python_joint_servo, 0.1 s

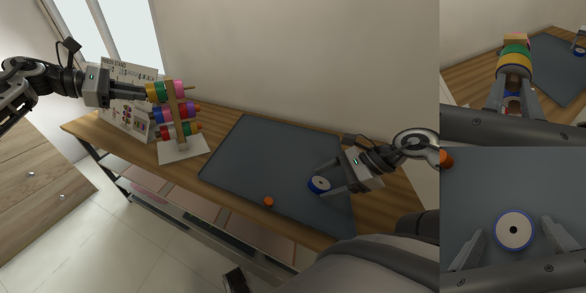R joints 107 130 -113 123 -78 72 -60, 235 -424 33, 31 39 -87, 78 -63 0, 84. L joints 79 23 -59 55 -53 69 -78, 598 16 244, 5 -94 -34, -97 3 -24, 22. Torso joints 334. Base. Head -23 42. Camera 117 -33 414, 69 -29 -67, -39 -92 0
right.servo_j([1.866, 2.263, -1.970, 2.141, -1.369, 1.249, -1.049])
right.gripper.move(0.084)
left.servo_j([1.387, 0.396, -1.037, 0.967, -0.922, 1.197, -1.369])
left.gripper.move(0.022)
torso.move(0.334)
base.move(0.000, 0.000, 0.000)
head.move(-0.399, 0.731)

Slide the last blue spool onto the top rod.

right.servo_j([1.872, 2.258, -2.008, 2.132, -1.387, 1.222, -1.058])
left.gripper.move(0.000)
